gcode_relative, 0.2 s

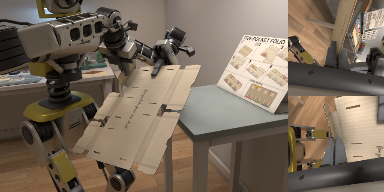R 291 43 1012, -21 51 -84, 98 16 -15, 1. L 379 98 997, 5 -85 -52, -10 -53 84, 1. Camera 817 -555 1191, -57 75 -33, 81 59 -6

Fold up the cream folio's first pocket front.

T1 G91 G1 X7.1 Y13.1 Z-21.1 A-0.5 B2.1 C1.5 S0.3
T2 G91 G1 X0.1 Y0.4 Z0.1 A1.7 B-13.2 C-8.3 S0.1
